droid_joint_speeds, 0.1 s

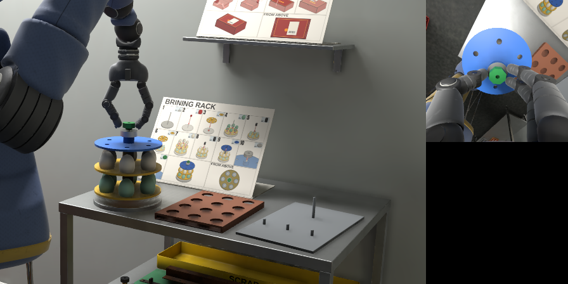R joints 148 -8 -122 110 -33 41 -117, 546 232 1044, 1 -1 -100, 86 -51 2, 38, tips 0 -31 177, 15 29 178, -15 30 178. Torso joints 563. Base. Camera -305 -1405 1358, 56 80 -20, 82 -57 4

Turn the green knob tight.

[0.20, -0.10, -0.19, 0.05, 0.39, -0.01, -1.83, 0.82, 0.000, 0.010, 0.000, 0.000, -0.010, 0.000, 0.000, 0.000, 0.000, 0.000, 0.000, 0.000, 0.00]
